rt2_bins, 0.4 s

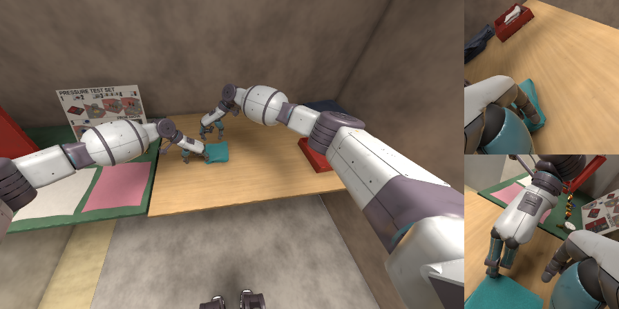R 781 27 101, -9 2 -100, 0 100 2, 38, tips 22 18 153, 22 98 155, 9 54 93. L 687 118 32, 5 6 -100, -4 100 6, 53, tips 22 -8 154, 21 -108 155, 9 -54 93. Base. Camera 153 -9 699, 64 -7 -77, -12 -99 0

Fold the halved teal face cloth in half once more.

0 128 128 128 128 128 128 163 128 125 128 128 131 128 128 128 128 128 129 136 128 128 128 139 128 128 128 128 127 128 128 128 128 128 128 128
